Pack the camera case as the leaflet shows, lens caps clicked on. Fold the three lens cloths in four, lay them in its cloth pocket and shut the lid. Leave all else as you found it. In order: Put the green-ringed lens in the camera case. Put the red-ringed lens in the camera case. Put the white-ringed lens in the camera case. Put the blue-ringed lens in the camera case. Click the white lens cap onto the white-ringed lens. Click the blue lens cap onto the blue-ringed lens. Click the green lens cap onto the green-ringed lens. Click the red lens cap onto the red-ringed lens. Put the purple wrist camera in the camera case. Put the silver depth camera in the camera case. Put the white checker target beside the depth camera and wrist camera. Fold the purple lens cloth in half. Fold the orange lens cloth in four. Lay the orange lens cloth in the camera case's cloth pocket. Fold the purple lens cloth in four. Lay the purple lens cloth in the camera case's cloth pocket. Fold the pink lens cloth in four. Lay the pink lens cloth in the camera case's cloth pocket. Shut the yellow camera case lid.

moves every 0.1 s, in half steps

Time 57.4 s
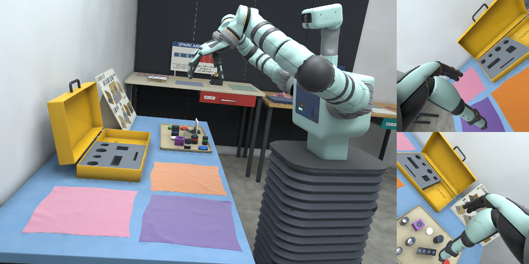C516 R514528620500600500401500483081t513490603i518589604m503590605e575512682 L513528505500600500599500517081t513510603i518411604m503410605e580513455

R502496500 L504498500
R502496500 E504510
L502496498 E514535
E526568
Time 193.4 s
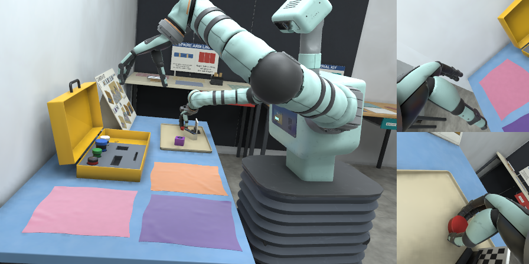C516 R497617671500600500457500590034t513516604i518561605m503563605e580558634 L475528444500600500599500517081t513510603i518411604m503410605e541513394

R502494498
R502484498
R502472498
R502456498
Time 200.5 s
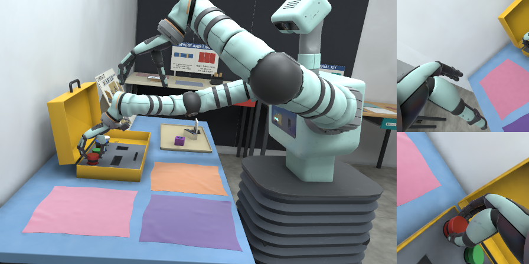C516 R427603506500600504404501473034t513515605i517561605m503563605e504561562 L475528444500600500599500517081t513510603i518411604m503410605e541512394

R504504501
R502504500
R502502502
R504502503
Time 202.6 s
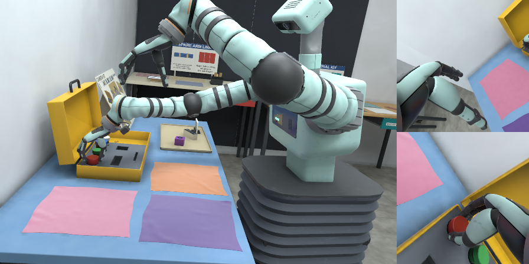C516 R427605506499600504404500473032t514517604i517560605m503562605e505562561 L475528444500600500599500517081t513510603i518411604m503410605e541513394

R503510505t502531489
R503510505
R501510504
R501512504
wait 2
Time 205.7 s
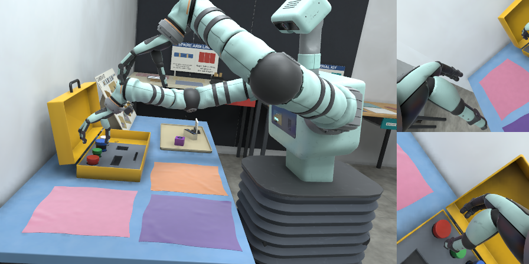C516 R429590508499600501404499474056t513505605i518574605m503573605e504558566 L475528444500600500599500517081t513510603i518411604m503410605e541512394

R537470553498506500500
R545486565500506498500
R550496572500506498500
R551498576500508498500
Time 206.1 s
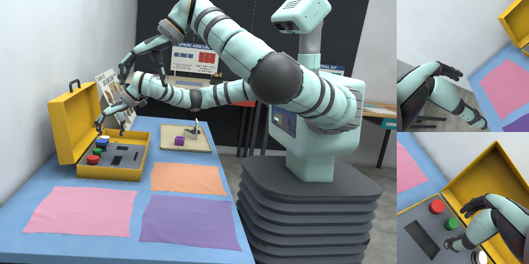C516 R439586524499600500402499479056t513505605i518574605m503573605e508561582 L475528444500600500599500517081t513510603i518411604m503410605e541512394

R551498576500508498500
R551498576500508498500
R551500574500508498500
R550500574500508498500
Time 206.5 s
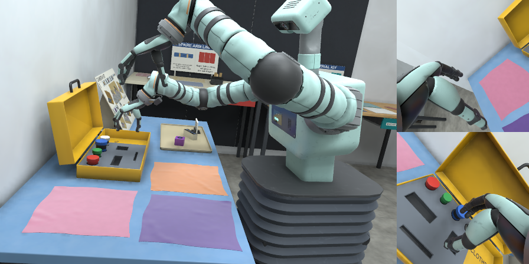C516 R449586538499600500401499484056t513505605i518574605m503573605e517562599 L475528444500600500599500517081t513510603i518411604m503410605e541512394

R549500576500508498500
R551498576501508496500
R551498574500508498500
R551498574500508498500
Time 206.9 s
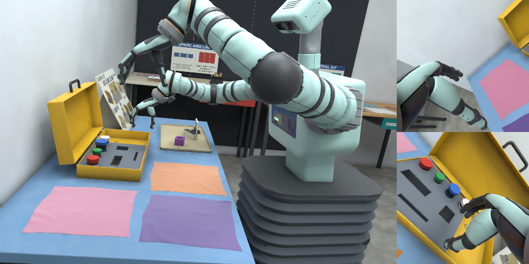C516 R461586557499600499400499491056t513505605i518574605m503573605e529559615 L475528444500600500599500517081t513510603i518411604m503410605e541513394

R552498574502508498500
R552500574500506498500
R552500574500506498500
R551498576500508498500
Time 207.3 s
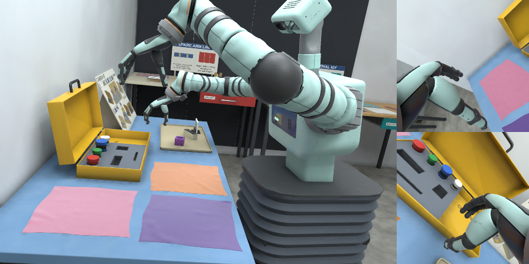C516 R471586571499600500400499495056t513505605i518574605m503573605e545550628 L475528444500600500599500517081t513510603i518411604m503410605e541513394

R551498576500510498500
R552498574500508498500
R552498572500508498500e579464525
R552498572502508500500e586506520
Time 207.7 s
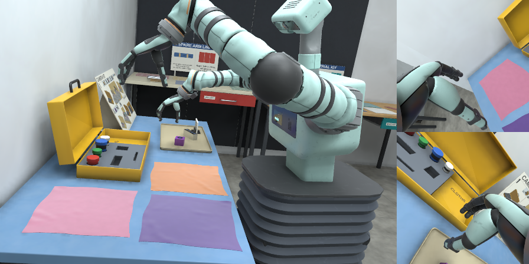C516 R482586587500600499400500501056t513505605i518574605m503573605e563539635 L475528444500600500599500517081t513510603i518411604m503410605e541513394

R551500574502508500500e583530511
R550502572502508498500e579540504
R545510567502508498500e569540498
R533528551e554534496
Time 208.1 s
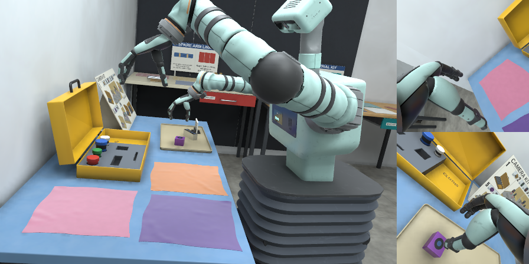C516 R494588604499600500400499507056t513505605i518574605m503573605e582548637 L475528444500600500599500517081t513510603i518411604m503410605e541512394

R523548533
R514554515500502500500
R508554503
R502544500
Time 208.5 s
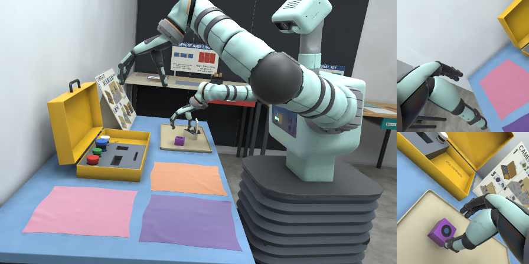C516 R496601607500600500400500508056t513505605i518574605m503573605e588555635 L475528444500600500599500517081t513510603i518411604m503410605e541513394

R502528498
R502512498
hold
hold
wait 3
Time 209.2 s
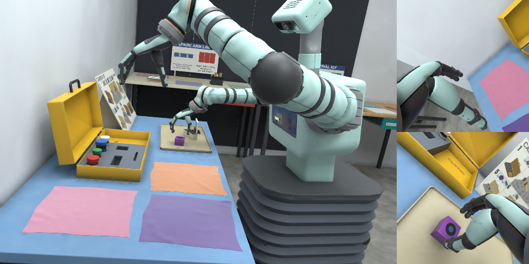C516 R496604607500600500400500508056t513505605i518574605m503573605e588558634 L475528444500600500599500517081t513510603i518411604m503410605e541513394

R503496496
hold
hold
hold
R502502500
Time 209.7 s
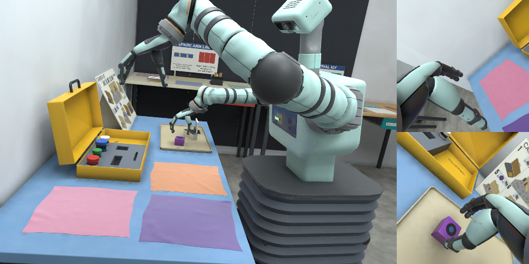C516 R496604607500600500400500508056t513505605i518574605m503573605e588558634 L475528444500600500599500517081t513510603i518411604m503410605e541513394

R500508500
R500514500
R500520498
R500520498
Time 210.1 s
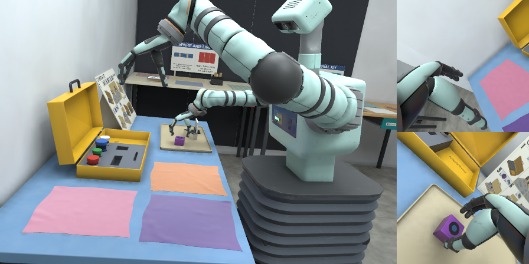C516 R495607607500600500400500508056t513505605i518574605m503573605e588560633 L475528444500600500599500517081t513510603i518411604m503410605e541513394

R502520500502502498500
R502516502
R502510500500500500500
hold
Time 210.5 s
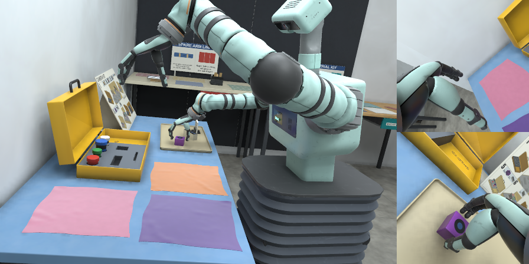C516 R495612608500600501400500509056t513505605i518574605m503573605e587562632 L475528444500600500599500517081t513510603i518411604m503410605e541513394

R502498498
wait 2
Rt500505500i500494500m500495500
hold
Rt500505500i500494500m500495500
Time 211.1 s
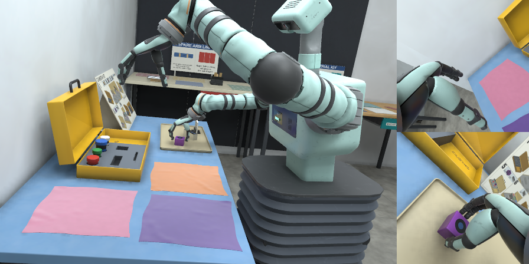C516 R495612608500600500400500509051t513507605i518571605m503571605e587563632 L475528444500600500599500517081t513510603i518411604m503410605e541513394

Rt500504500i500495500m500495500
Rt499504500i500495500m500495500
Rt499504500i500495500m500495500
Rt500504500i500495500m500496500
